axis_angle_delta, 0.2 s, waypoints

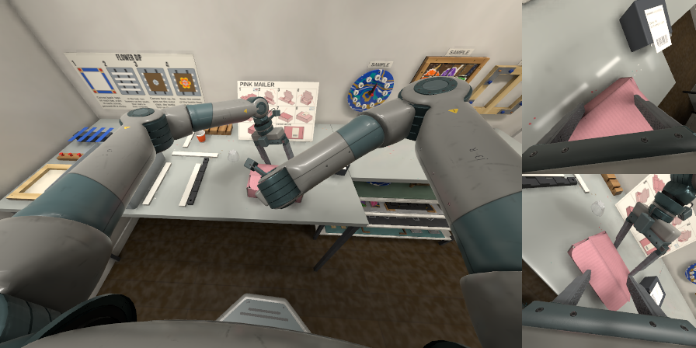R 535 -4 941, 69 -1 -72, 54 -65 53, 85. L 672 -14 882, -14 -40 -90, -40 -81 42, 117. Base. Camera 135 9 1416, 66 7 -75, 11 -99 0

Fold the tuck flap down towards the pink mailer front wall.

right position: 0.3 0.0 -0.1; rotation: 0.10 -0.94 -0.33 1.5; gripper: 8.4
left position: -0.4 -0.2 0.0; rotation: -0.11 0.89 0.43 1.3; gripper: 11.6
base: 0.0 0.0 0.0
